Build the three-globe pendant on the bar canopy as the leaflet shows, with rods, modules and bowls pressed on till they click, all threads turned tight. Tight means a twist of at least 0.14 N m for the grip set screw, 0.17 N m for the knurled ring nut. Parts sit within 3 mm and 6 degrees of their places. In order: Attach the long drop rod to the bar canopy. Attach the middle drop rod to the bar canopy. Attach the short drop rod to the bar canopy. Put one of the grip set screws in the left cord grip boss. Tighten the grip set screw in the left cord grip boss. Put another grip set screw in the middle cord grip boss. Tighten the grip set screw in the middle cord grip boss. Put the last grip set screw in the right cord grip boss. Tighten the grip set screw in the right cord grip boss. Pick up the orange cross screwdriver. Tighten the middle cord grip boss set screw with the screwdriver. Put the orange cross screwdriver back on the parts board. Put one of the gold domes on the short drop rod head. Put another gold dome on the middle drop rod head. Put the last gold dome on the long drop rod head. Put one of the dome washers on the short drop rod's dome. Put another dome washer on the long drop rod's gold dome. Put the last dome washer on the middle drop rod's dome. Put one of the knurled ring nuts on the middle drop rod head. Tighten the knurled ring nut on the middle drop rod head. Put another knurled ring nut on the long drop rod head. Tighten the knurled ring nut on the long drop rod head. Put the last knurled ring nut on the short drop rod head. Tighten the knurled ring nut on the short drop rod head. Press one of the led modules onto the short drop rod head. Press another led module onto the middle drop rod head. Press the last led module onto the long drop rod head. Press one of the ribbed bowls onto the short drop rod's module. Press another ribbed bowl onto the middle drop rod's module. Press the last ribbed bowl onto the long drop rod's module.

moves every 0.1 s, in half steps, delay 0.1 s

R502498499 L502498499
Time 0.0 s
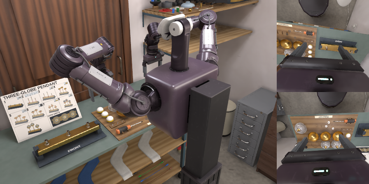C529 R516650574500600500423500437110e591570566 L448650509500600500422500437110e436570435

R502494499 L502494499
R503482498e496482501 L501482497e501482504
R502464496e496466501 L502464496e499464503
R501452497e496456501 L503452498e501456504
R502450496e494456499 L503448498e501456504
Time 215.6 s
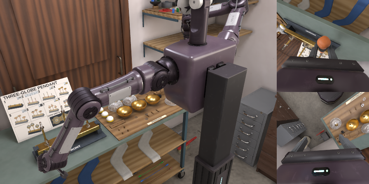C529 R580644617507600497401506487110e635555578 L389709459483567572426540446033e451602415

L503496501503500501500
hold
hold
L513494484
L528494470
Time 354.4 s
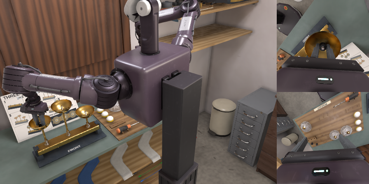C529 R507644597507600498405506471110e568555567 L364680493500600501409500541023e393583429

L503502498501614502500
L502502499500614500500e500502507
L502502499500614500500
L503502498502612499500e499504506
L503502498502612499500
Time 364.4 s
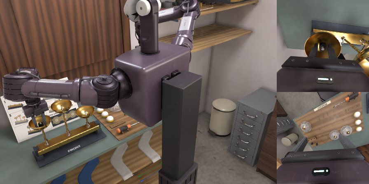C529 R507644597507600498405506471110e568556567 L364681492501600500573499569033e392589427

L502498499500394500500e500496512
L503498498500392500500
L502496499500392500500e499504503
L502500496500394500500e500498507
L501500497500394500500
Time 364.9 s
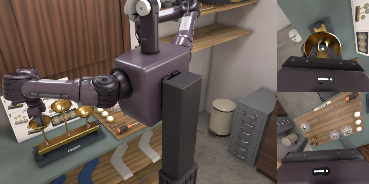C529 R507644597507600498405506471110e568555567 L364680493501600501478499598033e392589427

L502498499500394500500e500500507
L501500497500392500500
L502498499500392500500e499504510
L502500496499392498500e500494512
L502496499500394500500
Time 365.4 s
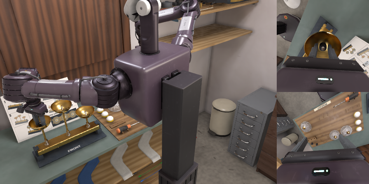C529 R507644597507600498405506471110e568555567 L364681493500600501405500531033e392589427

L502498499500394500500e500496512
L502500496500394500500
L502496499500392500500e499504510
L502500496500392500500e500500514
L501498497500394500500
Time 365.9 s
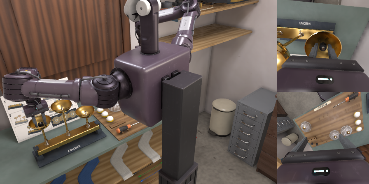C529 R507644597507600498405506471110e568555567 L364680493500600500425500434033e392589427

L502498499500404500500
L502500499500420500500
L503500498500454500500e500500507
L502498496500486500500
hold
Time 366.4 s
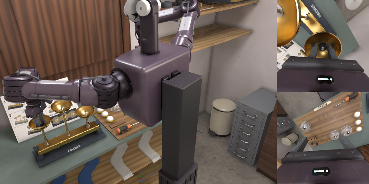C529 R507644597507600498405506471110e568556567 L364681492500600500484499401033e392590427

hold
L502498499500500500467
hold
hold
hold
hold
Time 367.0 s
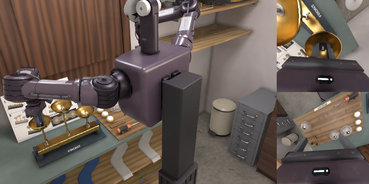C529 R507644597507600498405506471110e568556567 L364680493500600500484499401024e392590427

hold
L502500499500506500500
L502500499500536500500
L503500498500570500500
L502500499500592500500
L502500499500602500500e502486506
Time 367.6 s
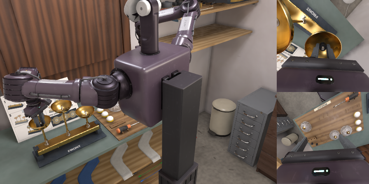C529 R507644597507600498405506471110e568556567 L364680493499600500457499410024e392589427

L502500499500606500500
L502500499500608500500
L502500499502606499500e503484508
L502500499502606499500
L503500498500608500500
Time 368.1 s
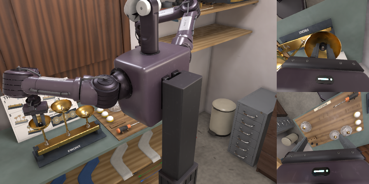C529 R507644597507600498405506471110e568555567 L364680493500600500401500488024e392585428

L503500498500608500500
L502500499500606500500
L502500499500606500500e499506506
L503500498502608499500
L503500498502606499500e500502507
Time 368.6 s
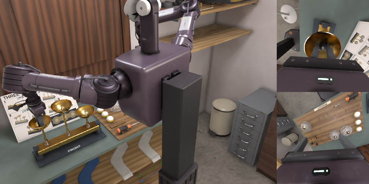C529 R507644597507600498405506471110e568555567 L364680493500600500440500580024e393583429

L502500499500606500500
L502500499500608500500e499504510
L503500498500608500500
L503500498500606500500e498508508
L502500499500606500500
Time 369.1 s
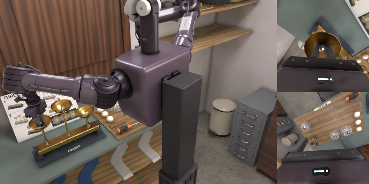C529 R507644597507600498405506471110e568556567 L364681493500600500538500593024e393582430

L502500499502606499500
L503500498500608500500e499504510
L503500498500608500500
L502500499501606497500e499506506
L502500499500606500500
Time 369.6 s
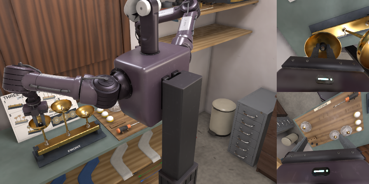C529 R507644597507600498405506471110e568556567 L364681493500600500599500515024e393582430

L503500498500596500500e499506506
L503500498500580500510
L502500499500548500509
hold
hold
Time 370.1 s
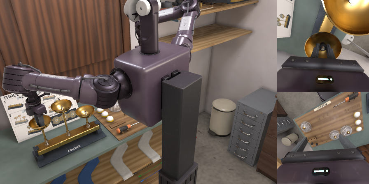C529 R507644597507600498405506471110e568555567 L364681493500600499580500441024e393583430

hold
hold
hold
hold
L502498496500494500500
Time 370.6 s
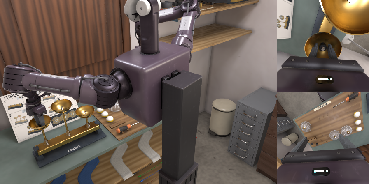C529 R507644597507600498405506471110e568555567 L364681493500600499580500440033e393583430

L502498496500464500500
L501498497500430500500
L501498497500408500500
L501500497500398500500
L502500499500394500500
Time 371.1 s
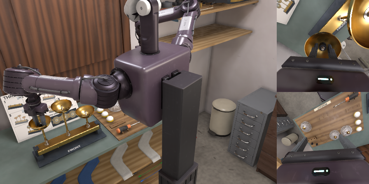C529 R507644597507600498405506471110e568555567 L364681493501600499600499493033e392586429

L502498499500392500500
L503498498500392500500e498512501
L503498498500394500500e500502507
L502498499500394500500e501498504
L502498499498394501500
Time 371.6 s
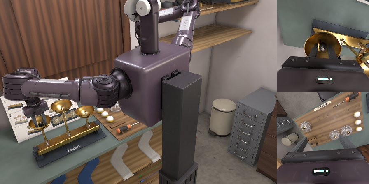C529 R507644597507600498405506471110e568556567 L364681493501600500565499576033e392589428

L502500499498394501500e500500507
L502500499500392500500
L502496499500392500500e500500507
L502498496500394500500e501496504
L503498498501394502500
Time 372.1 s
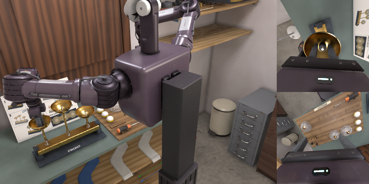C529 R507644597507600498405506471110e568556567 L364681493501600501458500591033e392589427

L502500496500394500500e499502510
L501500497500394500500
L500498500500392500500e500498507
L502500496499392498500e500496512
L501498497500394500500
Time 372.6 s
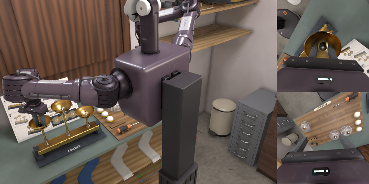C529 R507644597507600498405506471110e568556567 L364681493500600501401500511033e392589427

L502498499500394500500e500496512
L501498497500392500500
L502496499500392500500e499502510
L502500496500396500500e499502510
L502498499500406500500
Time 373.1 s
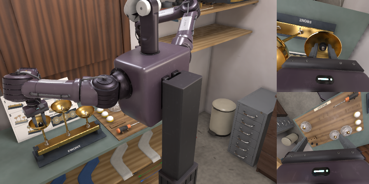C529 R507644597507600498405506471110e568555567 L364681493500600500439500420033e392589427

L503500498500420500500
L502500496500452500500
hold
L502498499500498500500
L502498499
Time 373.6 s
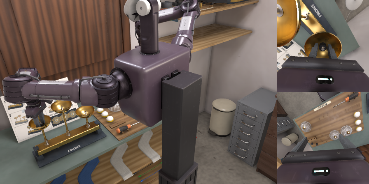C529 R507644597507600498405506471110e568555567 L364681493500600500484500401033e392591427

L502498499500500500467
hold
hold
hold
hold
hold
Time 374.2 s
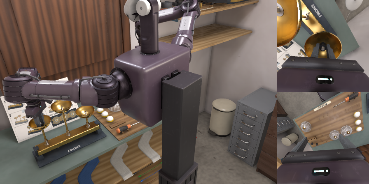C529 R507644597507600498405506471110e568555567 L364681493500600500484500401023e392591427

L503498498500506500500
L503498498500536500500e501490509
L502498499500570500500
L502498499500592500500
L502498499500604500500e502484511
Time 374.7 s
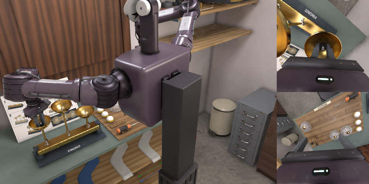C529 R507644597507600498405506471110e568555567 L364681493500600500449500414023e392589427

L502498499500606500500
L502498499500606500500
L503498498500606500500e503482512
L503498498502608499500
L502498499502608499500
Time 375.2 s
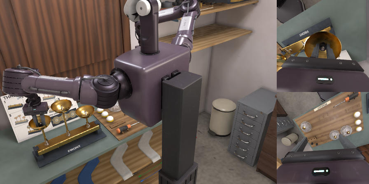C529 R507644597507600498405506471110e568555567 L364681493500600500400500499023e392585429

L502498499500608500500e501496509
L503498498501606502500e499504506
L502498496500606500500
L501498497500608500500e501498509
L502498499500606500500e499506503
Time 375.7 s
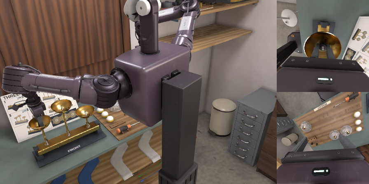C529 R507644597507600498405506471110e568555567 L364681493501600500449500586022e393583429

L502498499502606499500
L502498499502608499500e500502507
L502498499500608500500
L502498499502606499500e499506506
L502498499502606499500
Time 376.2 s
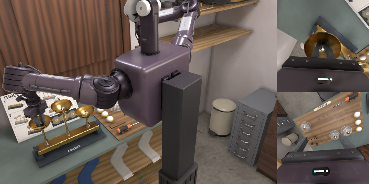C529 R507644597507600498405506471110e568556567 L364681492501600500556500583022e393583430

L502498499502608499500e500500507
L502498499502606499500
L502498499502606499500e500502507
L502498499500608500500
L502498499502606499500e499506506
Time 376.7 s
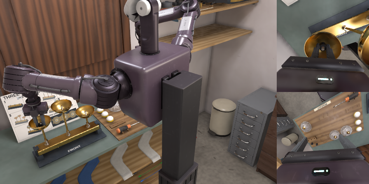C529 R507644597507600498405506471110e568556567 L364681492500600499600500505022e393583430

L502498499502596499500
L503498498500580500511
L503498498500546500500
L503498498501516497500
hold
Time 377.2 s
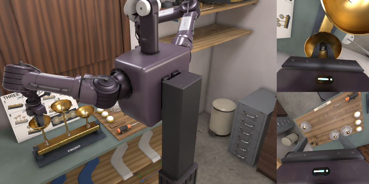C529 R507644597507600498405506471110e568556567 L364681492500600499580500440025e393582430

L502500499500500500500
hold
L502498496500494500500
L502498496500462500500
L501500497500430500500
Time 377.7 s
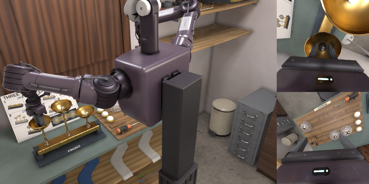C529 R507644597507600498405506471110e568556567 L364681493501600499587499450033e393583430

L502500499500408500500
L502498499500398500500
L501498497498394501500
L502498496498392501500
L503498498500394500500
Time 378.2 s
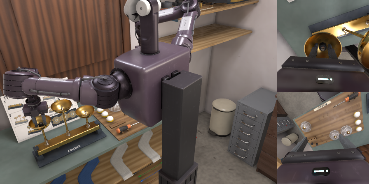C529 R507644597507600498405506471110e568556567 L364681493501600499594499534033e392587429

L502498499500394500500e498512501
L502500499500392500500e500498507
L502500499501394502500
L502498499500394500500e500500507
L503498498500394500500e500496512
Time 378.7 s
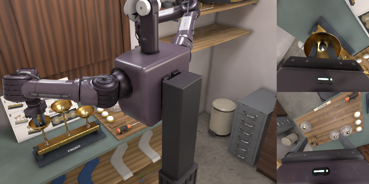C529 R507644597507600498405506471110e568555567 L364681493501600501520499598033e392590427

L502498499498394501500
L501498497500392500500e500502507
L501498497500392500500
L503498498500394500500e499504503
L503500498500394500500e500498507
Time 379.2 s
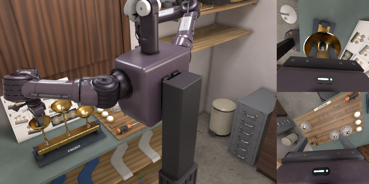C529 R507644597507600498405506471110e568556567 L364681493500600501426500567033e392590427

L501498497500394500500
L501498497500394500500e500494512
L501500497500392500500
L502498499500392500500e500500507
L502500496500392500500e500496512
